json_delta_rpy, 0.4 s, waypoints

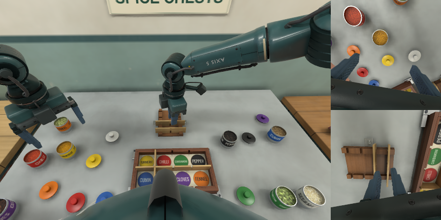R 470 -27 84, 0 0 -100, -96 -28 0, 22. L 367 301 149, 0 0 -100, 70 -71 0, 110. Base. Head 0 46. Camera 110 0 500, 70 0 -72, 0 -100 0

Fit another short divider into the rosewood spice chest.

{"right": {"position": {"x": 29.6, "y": -11.4, "z": -10.5}, "rotation": {"roll": 0.0, "pitch": -0.3, "yaw": -15.1}}, "left": {"position": {"x": 0.1, "y": 0.0, "z": -0.1}}}
